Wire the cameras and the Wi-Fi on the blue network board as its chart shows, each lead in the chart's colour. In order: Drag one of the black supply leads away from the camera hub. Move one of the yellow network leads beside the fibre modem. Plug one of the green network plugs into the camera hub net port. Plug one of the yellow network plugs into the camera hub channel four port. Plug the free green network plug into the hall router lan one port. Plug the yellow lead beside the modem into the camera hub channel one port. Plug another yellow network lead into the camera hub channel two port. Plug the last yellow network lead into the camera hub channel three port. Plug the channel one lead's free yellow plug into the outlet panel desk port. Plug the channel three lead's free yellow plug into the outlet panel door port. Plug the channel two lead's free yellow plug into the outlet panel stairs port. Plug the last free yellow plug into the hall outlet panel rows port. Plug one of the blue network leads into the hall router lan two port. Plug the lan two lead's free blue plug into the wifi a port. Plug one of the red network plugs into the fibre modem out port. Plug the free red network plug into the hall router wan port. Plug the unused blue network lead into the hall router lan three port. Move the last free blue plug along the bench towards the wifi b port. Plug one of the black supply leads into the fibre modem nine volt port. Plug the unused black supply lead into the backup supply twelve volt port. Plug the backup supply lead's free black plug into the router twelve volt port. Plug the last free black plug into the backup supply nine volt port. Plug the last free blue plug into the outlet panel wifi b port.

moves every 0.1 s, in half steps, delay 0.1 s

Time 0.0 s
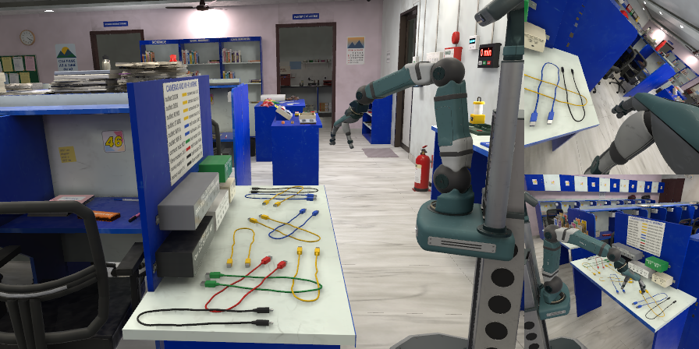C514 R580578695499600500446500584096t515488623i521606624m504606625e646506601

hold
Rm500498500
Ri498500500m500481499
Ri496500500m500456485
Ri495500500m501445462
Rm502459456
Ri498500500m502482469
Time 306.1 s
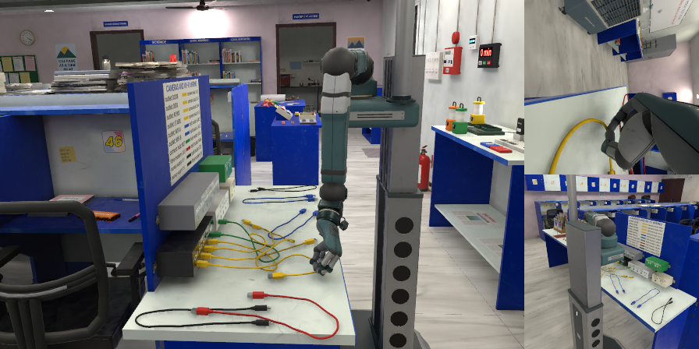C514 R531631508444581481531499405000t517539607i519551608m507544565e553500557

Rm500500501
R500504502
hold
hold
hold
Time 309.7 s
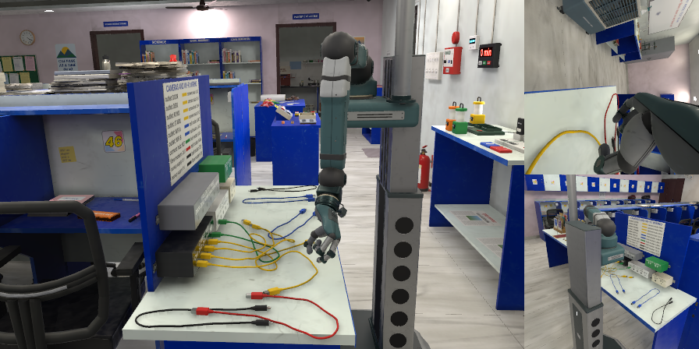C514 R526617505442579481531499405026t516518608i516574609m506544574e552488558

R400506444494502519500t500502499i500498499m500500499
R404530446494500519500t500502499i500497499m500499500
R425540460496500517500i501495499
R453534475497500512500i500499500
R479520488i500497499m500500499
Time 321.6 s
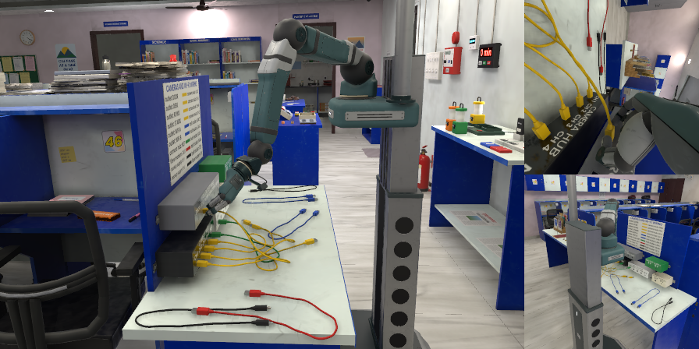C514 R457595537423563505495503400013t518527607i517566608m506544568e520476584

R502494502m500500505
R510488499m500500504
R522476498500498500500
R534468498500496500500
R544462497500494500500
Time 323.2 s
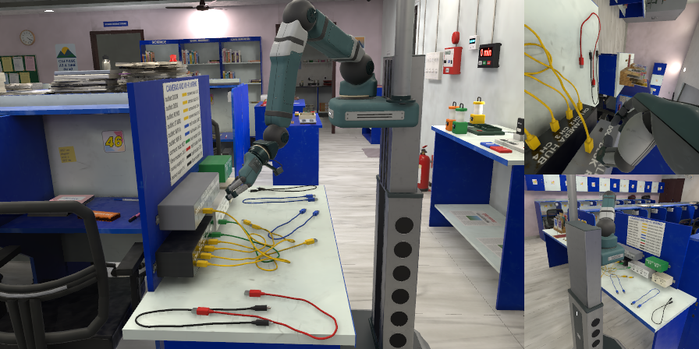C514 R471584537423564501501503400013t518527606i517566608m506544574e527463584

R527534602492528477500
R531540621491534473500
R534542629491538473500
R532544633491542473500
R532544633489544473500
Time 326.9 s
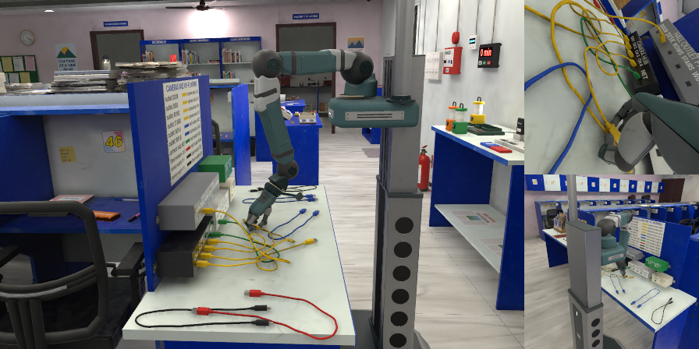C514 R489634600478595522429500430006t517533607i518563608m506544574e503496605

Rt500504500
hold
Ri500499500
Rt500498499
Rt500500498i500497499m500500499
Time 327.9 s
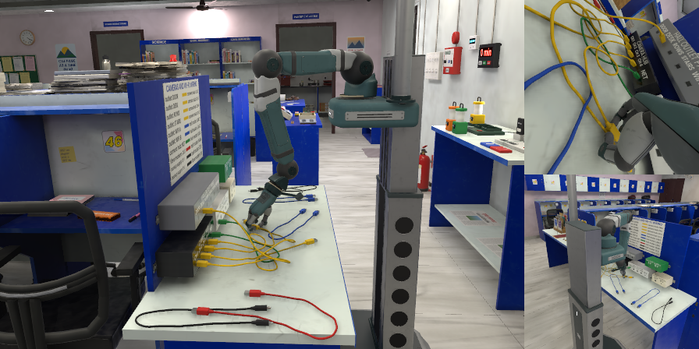C514 R489634600478595522429500430005t518533606i518562607m506544570e503496605

R501500506505492506500m500500497
R501500512512484515500m500500497
R502502524521472528500
R506502534528464539500
R506504540531464547500
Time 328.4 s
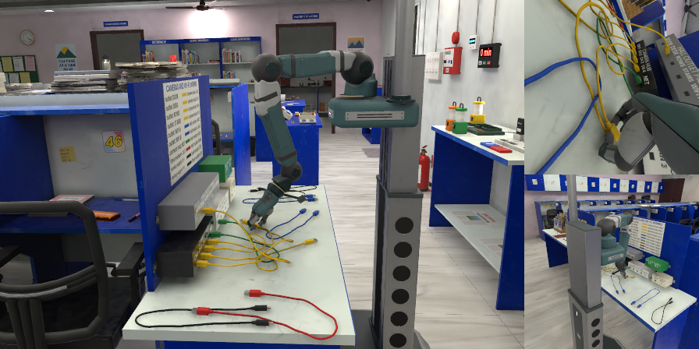C514 R489634604457586528443499418005t518533606i518562607m506544566e502502606

R506504538531470549500
R505502530524480540500
R504502522515488529500
R501502512508494515500
Rt500501499i500498499
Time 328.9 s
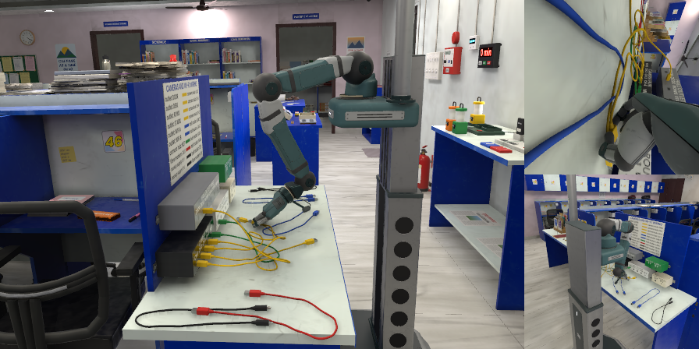C514 R489633611430564532458500409004t518534606i518562607m506544566e502514609

Rm500500501
hold
hold
Rt500502499m500500501
R500498500t500504498i501495498
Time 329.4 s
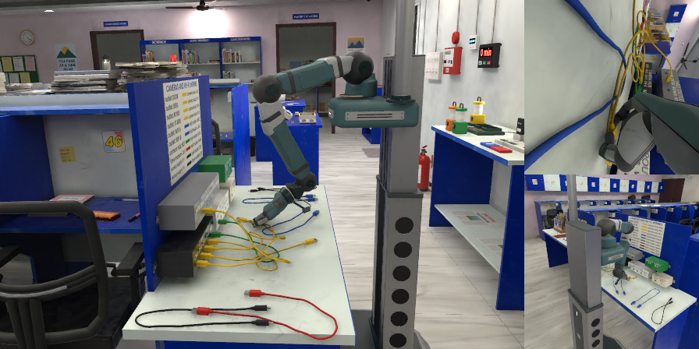C514 R489633611429563533458500409004t518534605i518563607m506544567e502516609

R500490500t500507497i501493497m500500498
R500478500m500500497
R500462500i501493497
R500452500t500507497m500501498
R500456500i501492496m500501498
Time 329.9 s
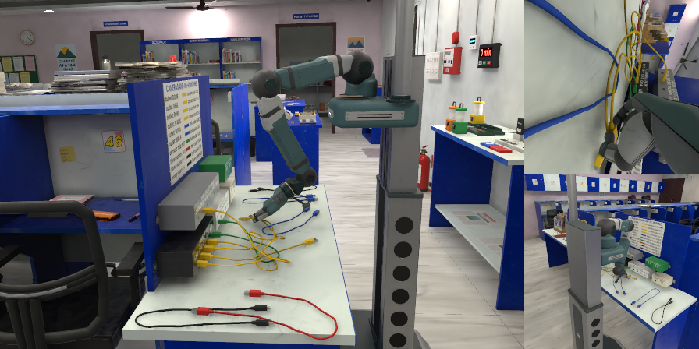C514 R489626611430563533458500409003t518535605i518562608m506544565e501509609

R500468500t501508497
R498484502i502491496
R500494502t501509495i502490495
Rt500510495
R500500500t500511494i502489494
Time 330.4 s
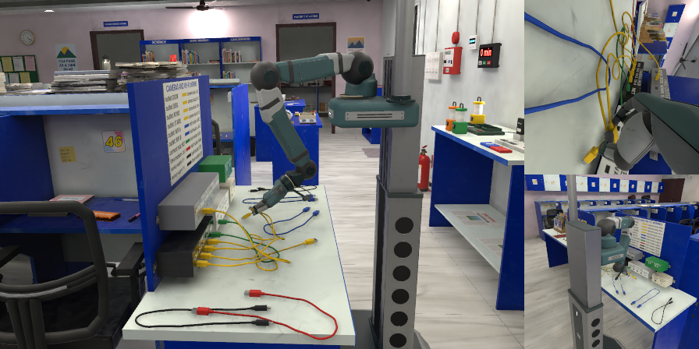C514 R489622611429563533458500409002t519536605i518560607m506545563e501505609

Rt500511494
Rt500511495i502489494
hold
hold
hold
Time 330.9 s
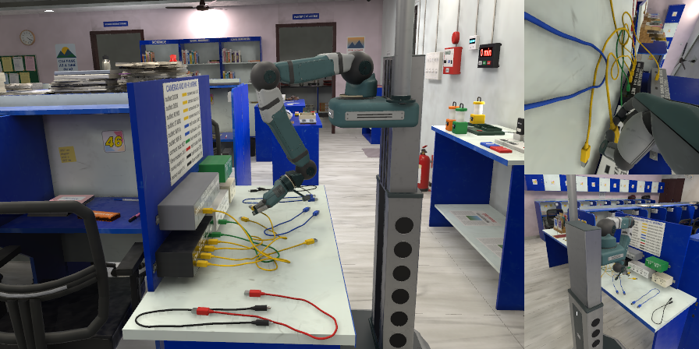C514 R489622611429563533458500409001t519537605i518561608m506545563e501505609

hold
R499490490497500492500
R500478478494502483500
R498460458489504471500
R500446442488506459500
R499434430489510451500t500510495i502490494
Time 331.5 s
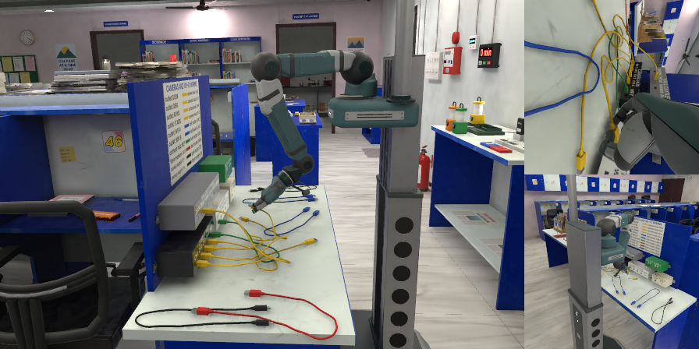C514 R489618607437572531457501410001t519537605i518561608m506545563e502495606

R500432426490514447500t500511494i502488493
R500432422493514450500t501513493i503487492
R499434418497512456500t501514492i503485491
R495442412500506466500
R490450407502498478500
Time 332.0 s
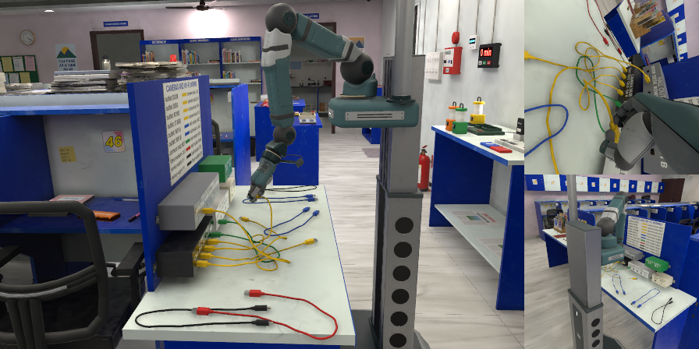C514 R490601586478593530451516414000t518537604i521561608m506545563e519457599

R488458403501490490500t501512494i499486492
R486462401500486496500t502510496i499488493m500500499
R484464401500484500500t502506498i499491495m500501499
R484466401500486500500t501504499i500493496
R483466399498486500500i499493496
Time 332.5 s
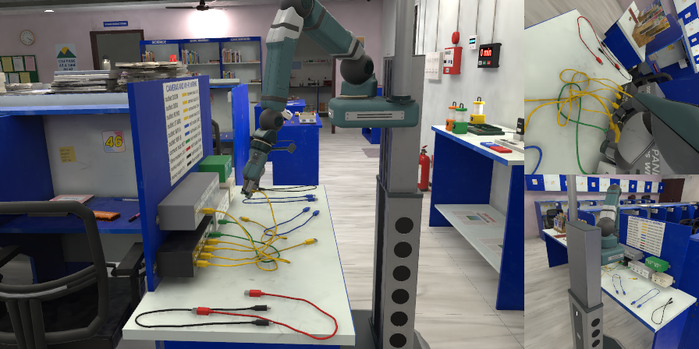C514 R486591562482594529461520410001t519537605i519561608m506545562e528452592

R486466401498486500500t501505497
R486468407500488500500
R487470413500490500500
R491478433498492500500
R495486456
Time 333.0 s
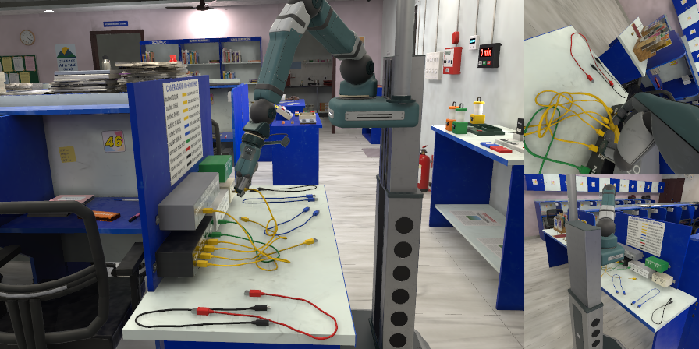C514 R482583538479594527471520406002t519536605i518561608m506546562e532453586

R500492478500498500500
R501496492
hold
R500500500498500500500
hold
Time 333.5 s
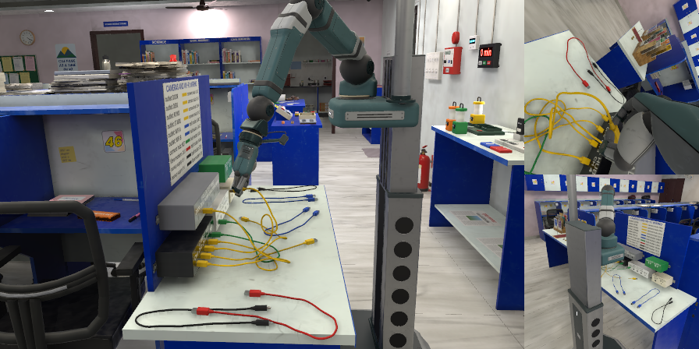C514 R481581534479594526472520406002t519536605i518560608m506546562e533453585

hold
hold
R500500500500500500500
R504500500500498500500
R518506496498494504500
R535514490495488509500
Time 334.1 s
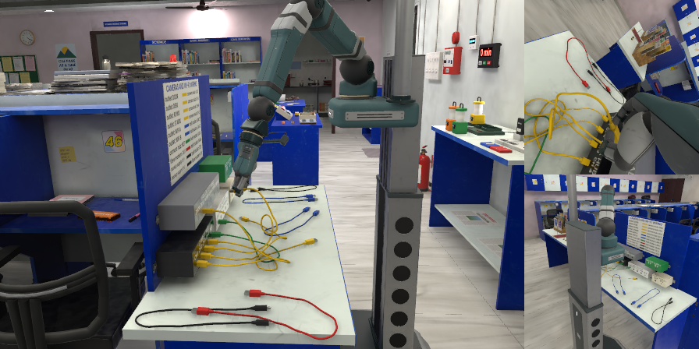C514 R483582533477594525473519405002t519536605i518560608m506546562e533453585

R566526479492478515500
R593536468488468521500
R613544462485462526500
R621548461483460528500t501508497i502492496m500499501
R621548463481460526500t501510496i502491495
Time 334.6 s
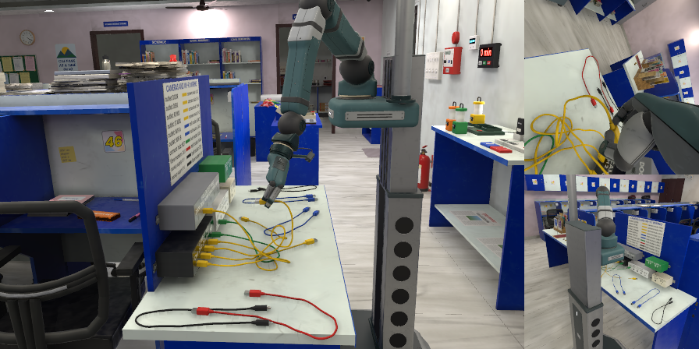C514 R505591525455589505499505400002t519536605i518560608m506545562e541458575

R611544464482462524500t501511495i502489494
R585534471486472518500t501512494i502487493
R558524482489480511500t501514493i502486492
R531512491495490507500t501514492i503485491
Rt501515492
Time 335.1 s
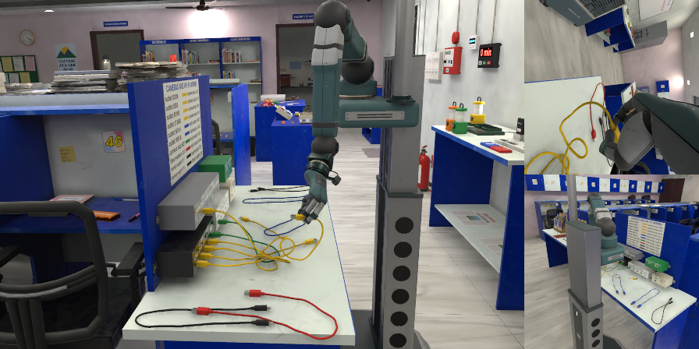C514 R522598519444581485520496402001t519537605i518561608m506545563e548466566

hold
hold
hold
hold
hold
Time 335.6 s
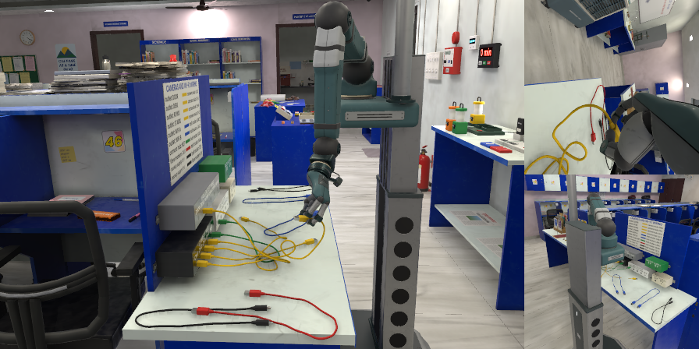C514 R523598518444581485521496402000t519538604i521561608m506545563e549467566

B503500500
B513500501
Rt502514493i500484490 B528500501
B543500500
B554500500
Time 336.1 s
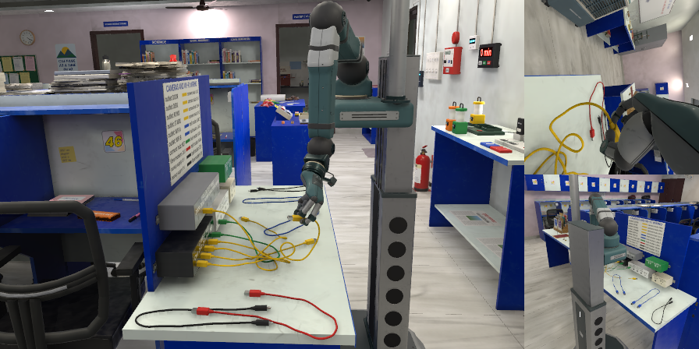C514 R517598519443581484521496402000t519537605i520561608m506545563e544467566

B559500501
B559500501
B553500501
B543500500
B529500500
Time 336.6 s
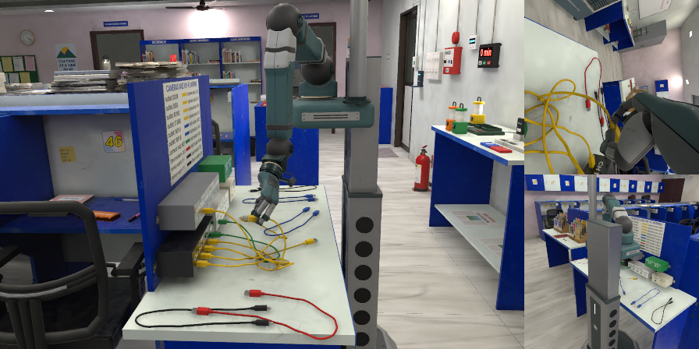C514 R486598522444581484521496402000t519537605i520561608m506545563e512467569

hold
hold
Rt503514493
hold
hold
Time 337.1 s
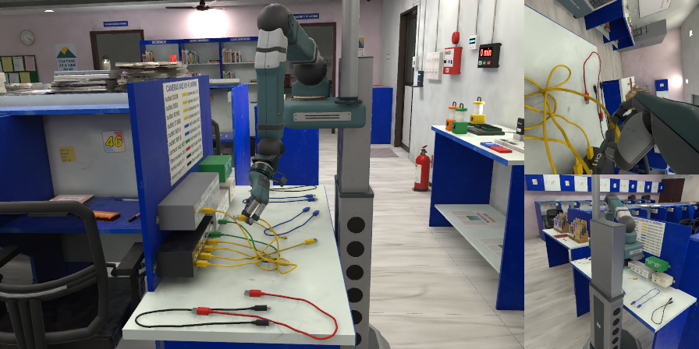C514 R483598522444581484521496402000t519537605i520561608m506545563e509467570

hold
hold
R498486498
R489474495
R475466488500504500500
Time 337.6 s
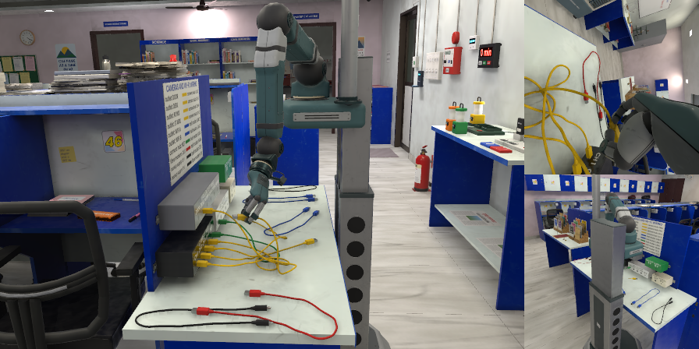C514 R482596522444581485521496402000t519537605i520561608m506545563e509465571

R460468482500506500500
R446480479500508500500
R440492482500510500500
R453500491500508500500
R470502497500506500500
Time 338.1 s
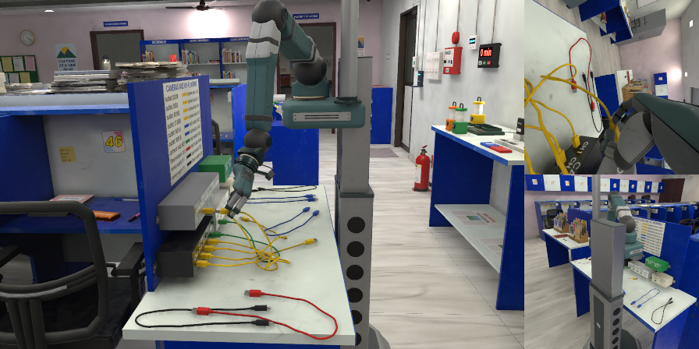C514 R470592517443581488514496401000t520537605i520561608m506545563e505463574

R486500501
hold
hold
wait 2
R496506504498504498500
R491510509496508496500
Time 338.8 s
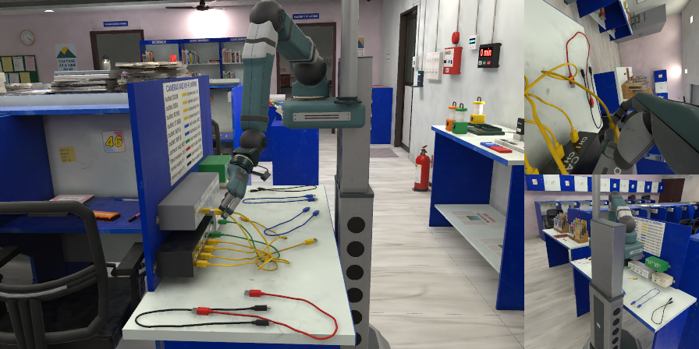C514 R468592518443581489513496401000t520537605i520561608m506545563e504463574

R483516514491512495500
R478522518489514493500
R476522520489516493500
R476520519491514495500
R481512512494510497500
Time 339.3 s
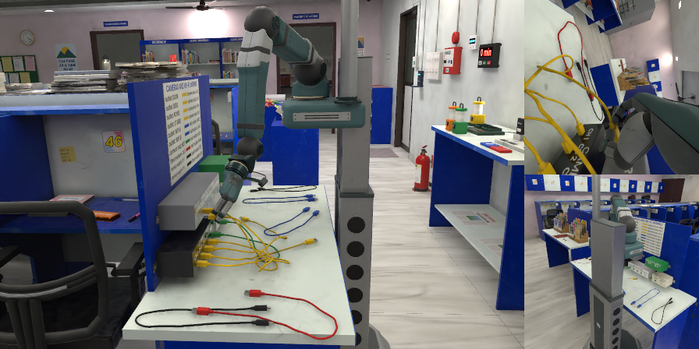C514 R463597521446583489501488401000t520537605i520561608m506545563e500468574

R484506506t503514494
R486500503498504500500
R486498503
R486498503500502500500
R488500503500502500500
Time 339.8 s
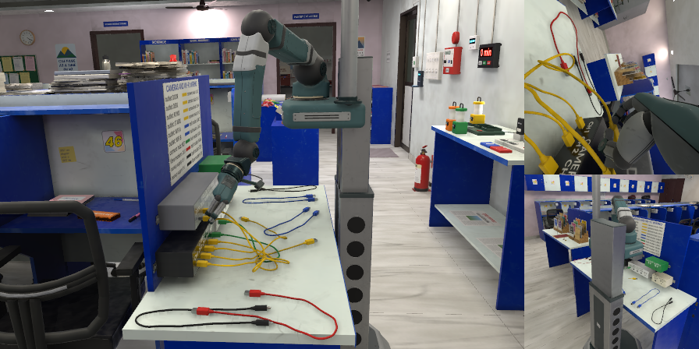C514 R460598523446584490497486401000t521538605i520561608m506545563e497470575

R490498503500502500500
R490500503
R490500505
hold
hold
